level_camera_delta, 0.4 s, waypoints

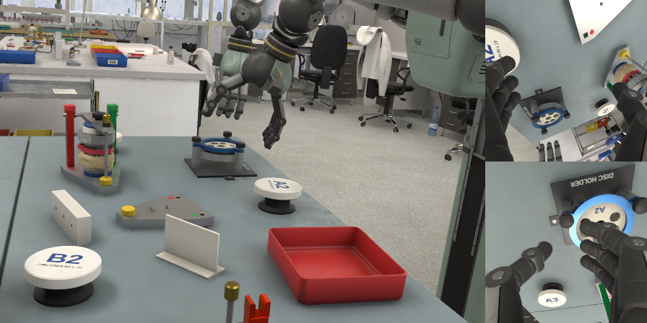R -20 245 1332, -12 99 -5, 19 -3 -98, 31, tips 0 -25 145, 23 24 147, 0 24 147, -23 24 147. L 11 207 997, -38 91 17, -92 -36 -13, 109, tips 0 64 145, 23 -63 146, 0 -63 146, -23 -63 146. Base. Camera 1241, 2 27 96, 100 -8 0

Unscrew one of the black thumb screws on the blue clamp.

R502511499496541495501t500500500i500500500m500500500r500500500 L500500500500500500499t500501500i500500500m500500500r500500500 B500500500
